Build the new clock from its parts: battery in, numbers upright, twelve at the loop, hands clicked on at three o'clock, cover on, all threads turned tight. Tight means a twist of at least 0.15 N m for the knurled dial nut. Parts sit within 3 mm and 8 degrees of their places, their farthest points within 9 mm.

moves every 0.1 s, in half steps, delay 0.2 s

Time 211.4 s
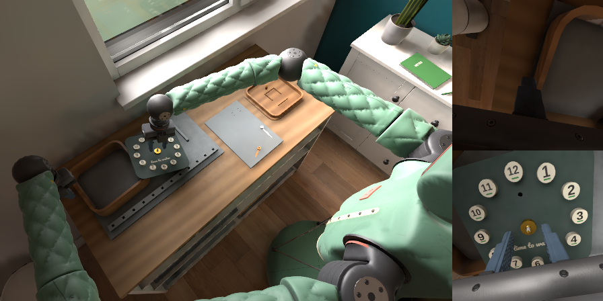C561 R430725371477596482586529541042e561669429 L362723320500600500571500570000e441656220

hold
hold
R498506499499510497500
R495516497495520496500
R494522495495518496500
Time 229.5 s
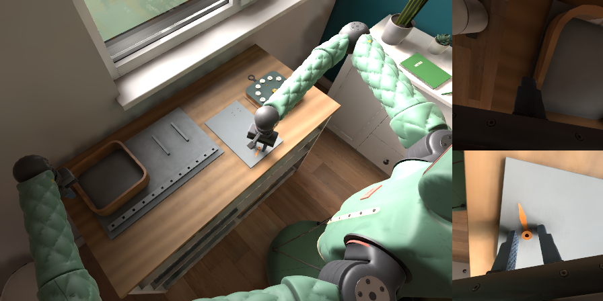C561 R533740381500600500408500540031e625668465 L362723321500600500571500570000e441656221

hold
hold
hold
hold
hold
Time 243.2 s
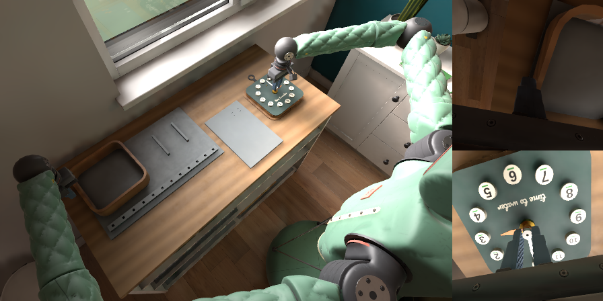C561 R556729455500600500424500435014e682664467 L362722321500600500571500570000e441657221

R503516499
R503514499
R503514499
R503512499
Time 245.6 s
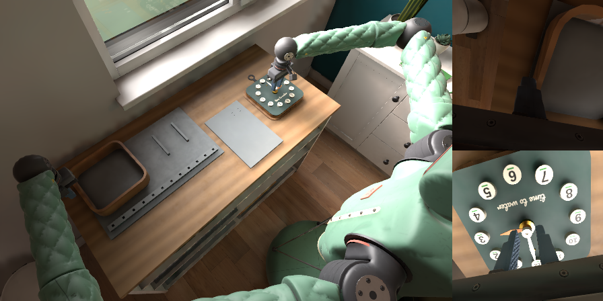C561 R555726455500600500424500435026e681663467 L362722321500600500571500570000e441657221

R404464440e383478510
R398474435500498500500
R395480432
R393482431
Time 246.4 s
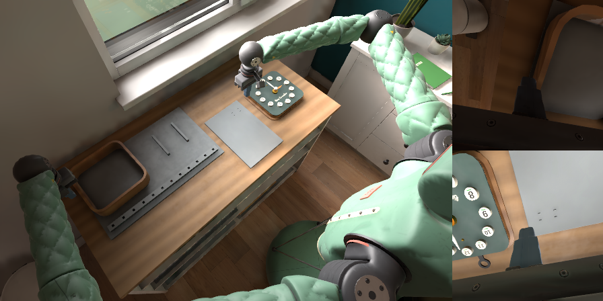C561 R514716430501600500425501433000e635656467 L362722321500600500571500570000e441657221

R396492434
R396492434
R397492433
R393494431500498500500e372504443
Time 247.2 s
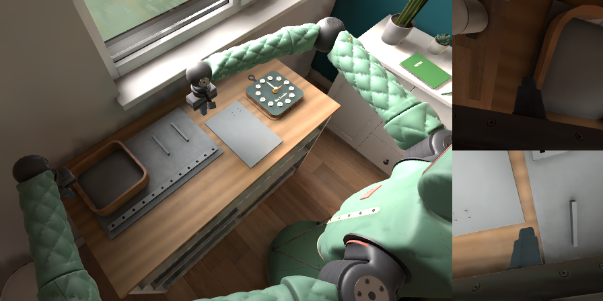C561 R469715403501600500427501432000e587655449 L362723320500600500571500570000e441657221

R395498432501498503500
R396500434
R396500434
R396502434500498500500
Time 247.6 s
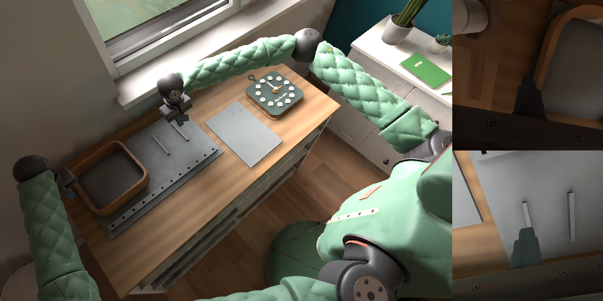C561 R446715390500600500427500431000e566656434 L362723320500600500571500570000e441657220

R396506434
R397508433501498503500
R401514437
R415520445501498503500
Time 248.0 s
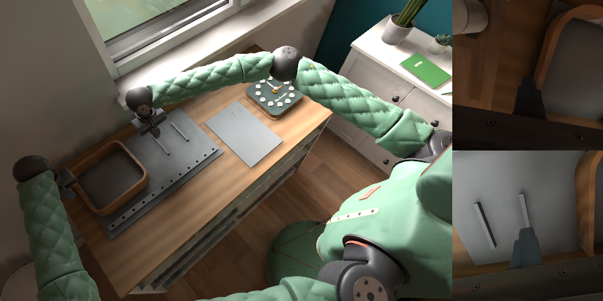C561 R424717376501600500428501430000e546658411 L362723320500600500571500570000e441657220

R439526461
R465526480
R488516497
hold
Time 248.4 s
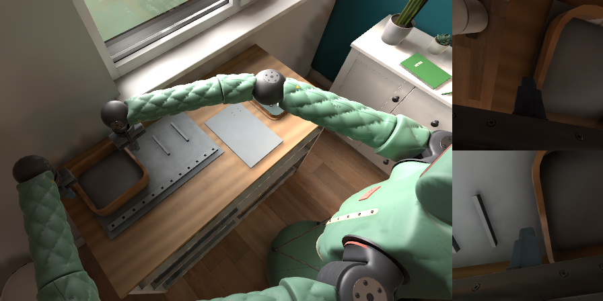C561 R410722368501600500429501430000e535663393 L362723320500600500571500570000e441657221

hold
hold
hold
hold
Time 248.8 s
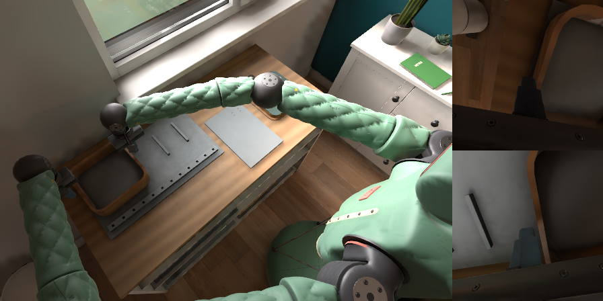C561 R409723367500600500429500430000e535663393 L362722321500600500571500570000e441657220

R504512500 L502510501
R504526500 L504526502
R503536499 L504538502e495516524
R501536498 L504538502e495516524
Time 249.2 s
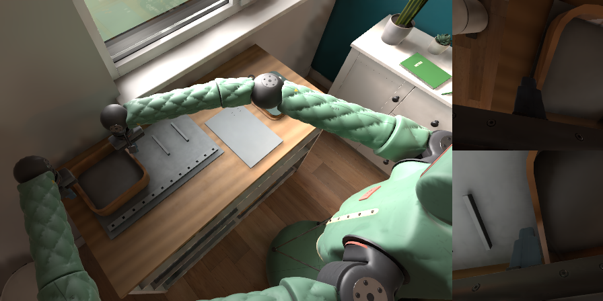C561 R409726367500600500429500430000e535665393 L362725321500600500571500570000e441658221

R498522495 L506522505
R497504492 L512508508
R496496489 L514496509
R498496490 L511494505
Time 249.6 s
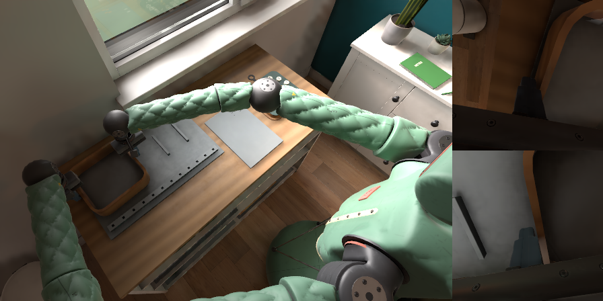C561 R408731367500600500429500430000e534668391 L362731322500600500571500570000e440659222

L507494503
hold
hold
R505484498 L509482509
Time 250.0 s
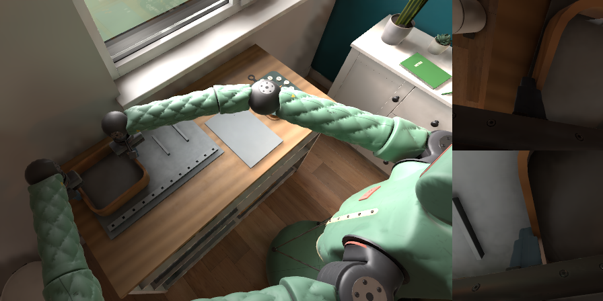C561 R408731366501600501429501430000e533668389 L363731322500600499571501571000e440659221

R512470503 L516468512
R533460515 L537458526502502501500
R555458530 L560458541
R574466545 L581464555501502498500
R582472551 L589470561501502498500
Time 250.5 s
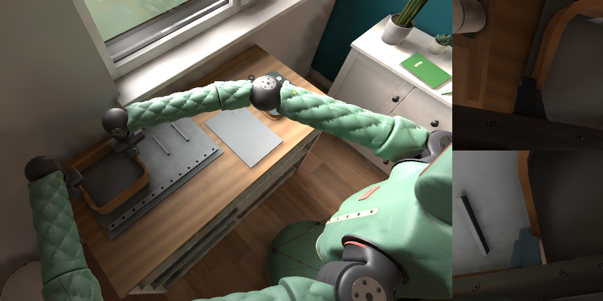C561 R412727369500600501429501430000e538664399 L367727325499600500571501570000e441657221

R586478553 L592476564
R588480554498502499500 L593480565e494490537
R589482554 L595482566
R591482555 L597482567
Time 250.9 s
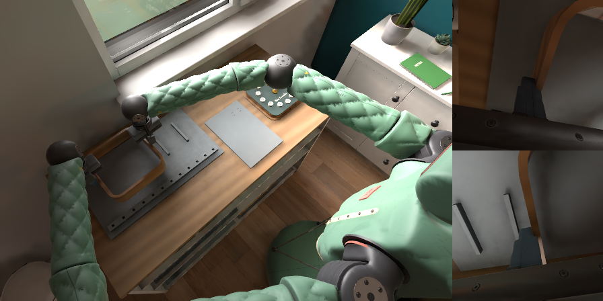C561 R428722379500600501429501430000e552660420 L384722336499600499572501570000e441655223

R593484556e568494569 L597484567
R591486555e567494564 L597486567501502498500
R590488557e569500560 L598488565
R589488554497502501500e570508559 L596486564
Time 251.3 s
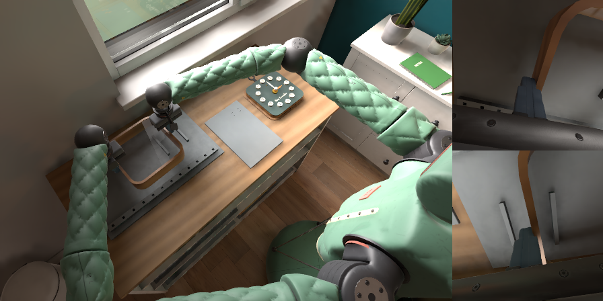C561 R447720391500600501428501430000e569657436 L402720348499600499572501570000e440653228

R591490555 L598490565503502499500
R590488557 L597486567
R590492557 L598492565
R590490557 L595490566
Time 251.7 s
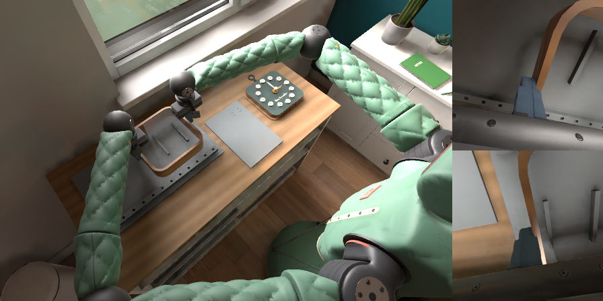C561 R465718403500600500428500431000e587657449 L420718360499600500572501569000e439650236

R589490554 L593490565e499496574
R588492554500502500500 L594490563501502498500e501494575
R589492554 L596490564e502498578
R589492554 L598490565e503498579
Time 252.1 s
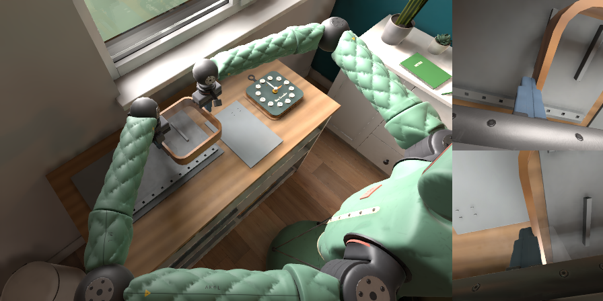C561 R484717415500600500427500431000e605657459 L438718372499600499573501569000e439649248

R590492557 L598492565
R589494556e583508525 L596492564
R590492557e585506521 L598494565501502498500
R589494554e588506519 L596494564
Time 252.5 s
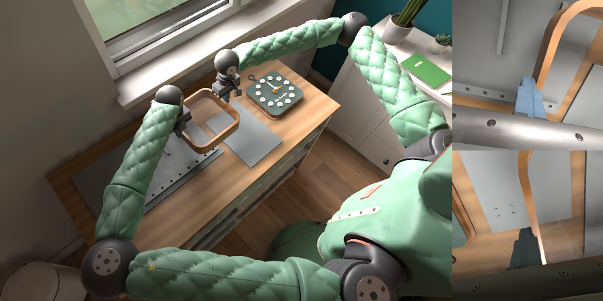C561 R502717427500600501427501432000e625657465 L456717384499600499573501568000e441647261

R589494554e592508516 L596496564
R588492554 L594492563503502499500
R589492554498502499500 L597494562
R588496554 L595494561
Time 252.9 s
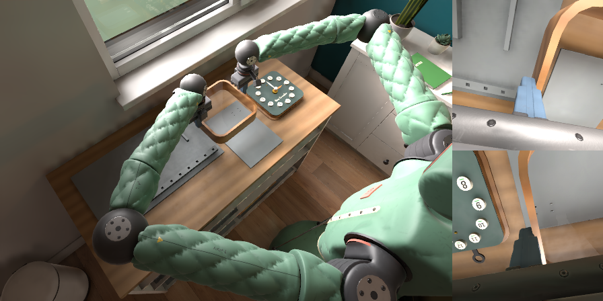C561 R521717439500600501427501432000e646657468 L475717396499600499573501568000e444645277

R588496554 L594496563
R588496554e587510498 L594498563e533504596
R588496554e586508495 L597500562e537502596
R586498553e585512493 L595498561503502499500
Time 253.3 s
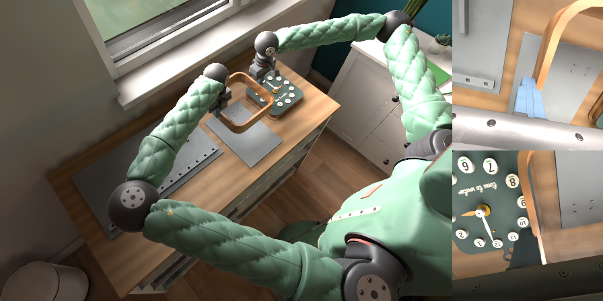C561 R539717451500600500426501433000e667659468 L493717409499600499574501568000e449645294

R586500553500502500500e584516490 L593500561
R586502553e581510487 L593502561
R586504553 L593506561
R584508552 L591510560
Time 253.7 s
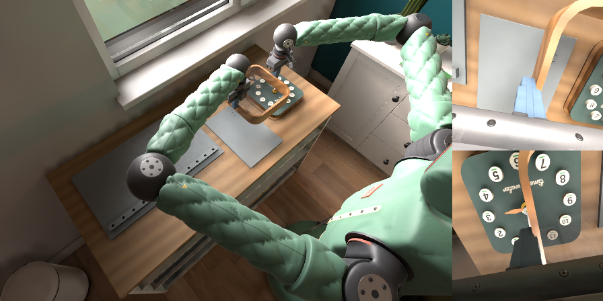C561 R557717463500600501426501433000e686660466 L511718421499600499574501567000e457644310

R576512546 L583514554503502499500
R565518536 L572518544
R541518521 L548518529
R522516510 L529516518
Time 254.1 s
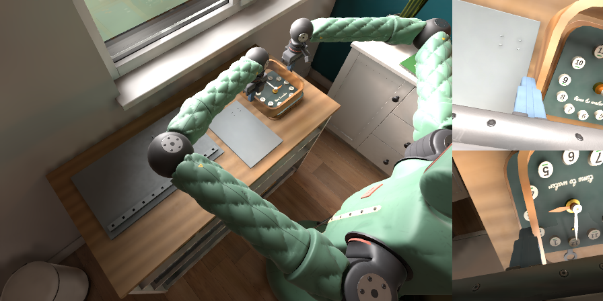C561 R574721474500600501426501433000e701663461 L528721432499600499575501567000e466647325

R504508500 L515508507
hold
R498496495 L506496501
hold
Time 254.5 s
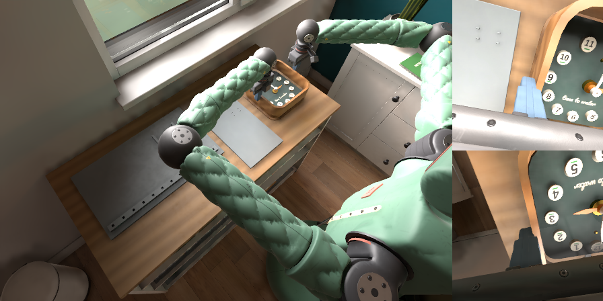C561 R579724476501600501426501433000e704664460 L532725435499600499575501567000e468648328

hold
hold
hold
R495496491499502502500 L502496501501502498500
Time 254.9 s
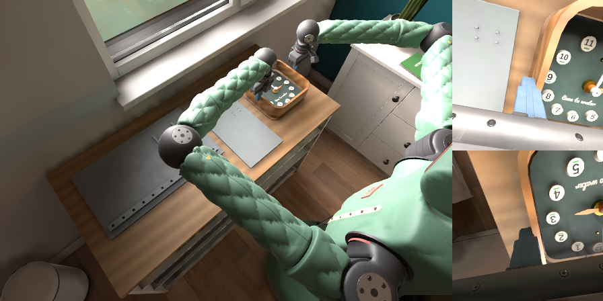C561 R579724477501600501426501433000e704664460 L533725435499600500575501566000e468648328

R493500490 L499500502
R495506491499502502500 L502504501
R496510494 L504508500
R496512494 L506512501
R496514494 L506516501
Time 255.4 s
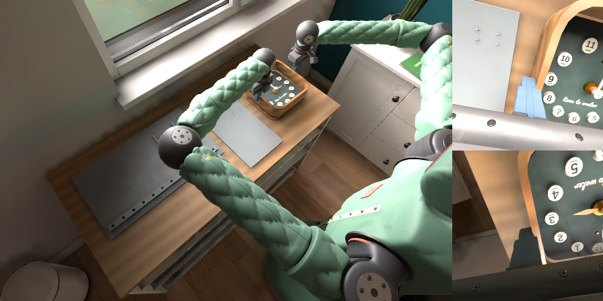C561 R579726476500600501425501434000e704665460 L532726435500600499575501566000e468650328

R496516494e487504505 L506516501
R496516494e487504505 L504516500
R496512494e489502504 L504514500503502499500
R497510492 L506512501
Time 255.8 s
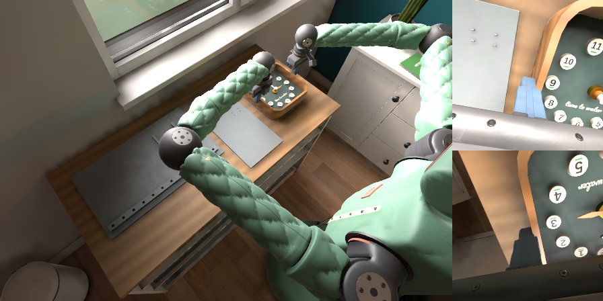C561 R579730476500600501425501434000e704665461 L532730435500600499575501566000e468651328

R498504495 L505504503
hold
hold
R504498500 L498498495
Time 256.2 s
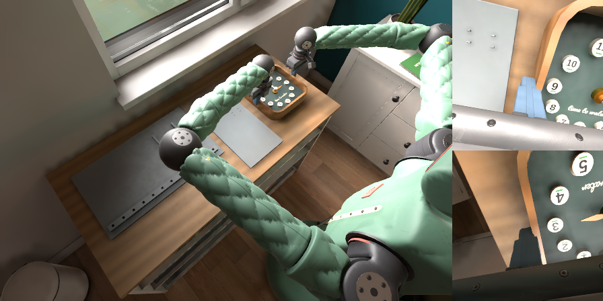C561 R579732476500600501425501434000e704665461 L532732435500600500576500565000e468653328

R512492508 L491492487
R516472509 L487472485
R516448508500500500540 L490448484500500500540
R521424498500500500540 L496424476500500500540
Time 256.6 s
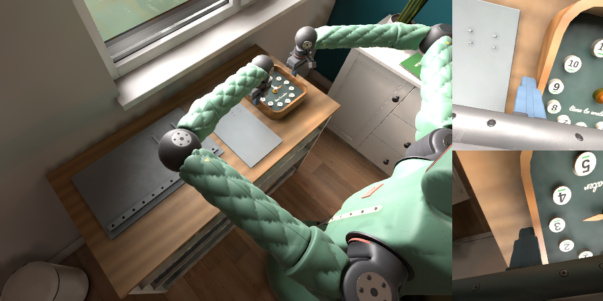C561 R580731478500600500425500434000e706665460 L530732434500600500576500565000e466652326

R528408491500500500540 L502410466500500500540
R542400480500500500540 L514400456500500500540e497448479
R552398473500500500540 L521398446500500500540
R556402469500500500540e540482481 L525400441500500500540
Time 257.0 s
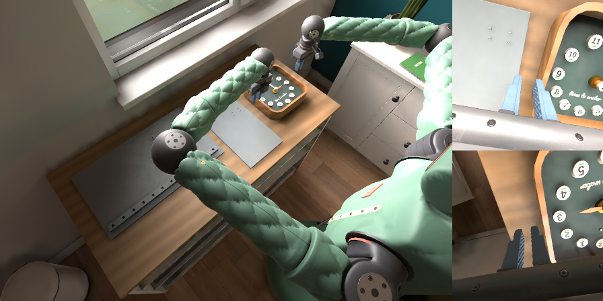C561 R585716477500600500425500434034e712663457 L530716429500600500576500565040e464642321

R552406469500500500540 L522406442500500500540
R540424475499500497529 L517426453498500499522
R525448483499500497500 L512450468
R512474492 L505476485
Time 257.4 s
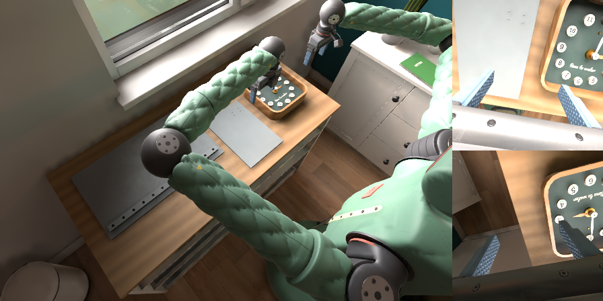C561 R596697471499600501425500434109e720660453 L534697417500600501576500565110e462631313

L500490496500500500500
hold
hold
hold
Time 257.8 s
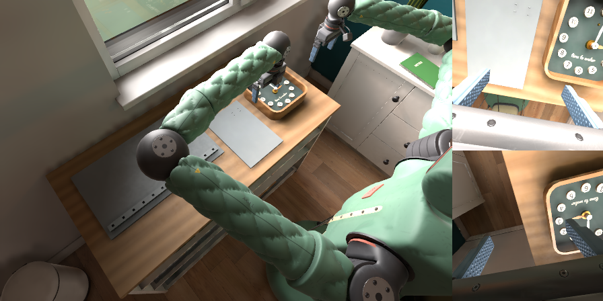C561 R598692470500600500425500434110e721659452 L535692415500600500576500565110e462630312

hold
R500496496 L500498496
R498494495 L498498495
hold
hold
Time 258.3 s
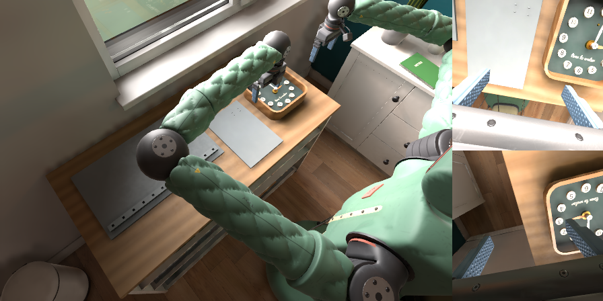C561 R598692470500600500425500434110e721659452 L535692415500600500576500565110e462630312

hold
hold
hold
R500496496
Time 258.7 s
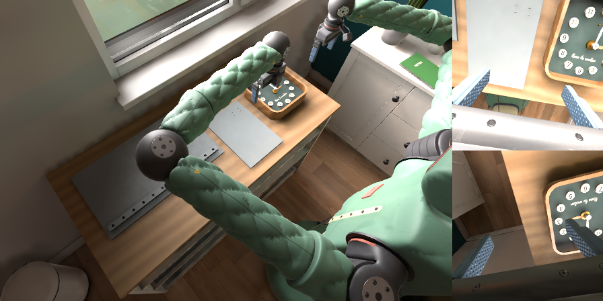C561 R598692470500600500425500434110e721659452 L535692414500600500576500565110e462630312

hold
hold
hold
hold
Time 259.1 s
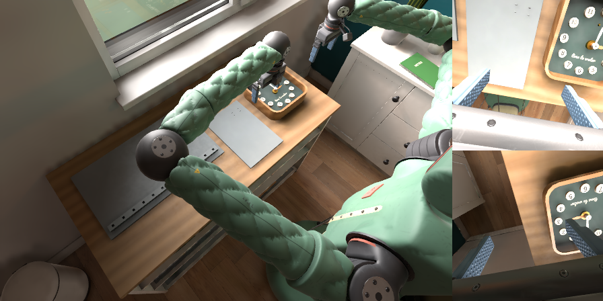C561 R598692470500600500425500434110e721659453 L535692414500600500576500565110e462630312

hold
hold
hold
hold
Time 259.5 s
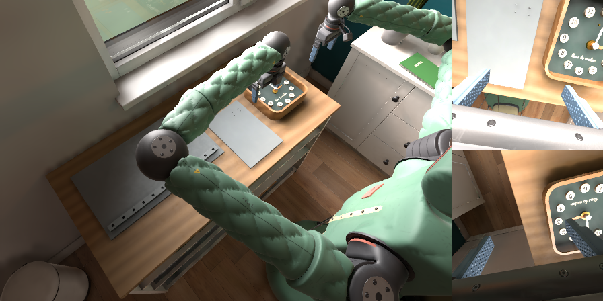C561 R598692469500600500425500434110e721659453 L535692414500600500576500565110e462630312

done
